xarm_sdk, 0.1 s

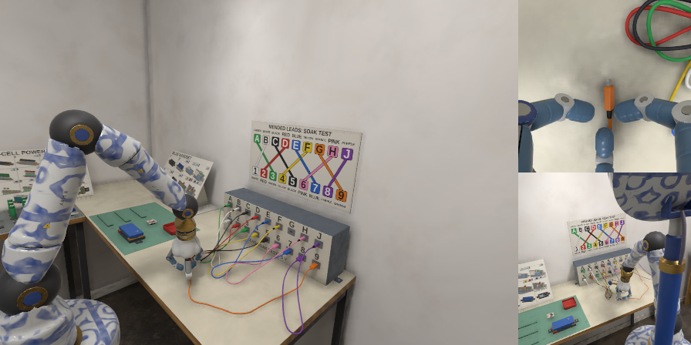R 446 20 20, 12 18 -98, 57 -82 -8, 22, tips 0 -19 133, 17 9 133, -16 9 132. Base. Camera 30 -677 561, 70 67 -24, 70 -71 6
arm.set_servo_cartesian([446.5, 20.1, 20.2, -175.4, -11.5, 33.8])
arm.set_gripper_position(132)
arm.move_thumb(0.0, -19.4, 132.6)
arm.move_index(16.6, 9.5, 132.8)
arm.move_middle(-16.1, 9.3, 132.4)
base.move(0.0, 0.0, 0.0)

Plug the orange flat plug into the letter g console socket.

arm.set_servo_cartesian([446.5, 20.0, 20.2, -175.4, -11.6, 33.9])
arm.set_gripper_position(87)
arm.move_thumb(0.0, -19.0, 132.6)
arm.move_index(16.4, 9.3, 132.8)
arm.move_middle(-5.0, 3.0, 126.5)
base.move(0.1, 0.0, 0.0)
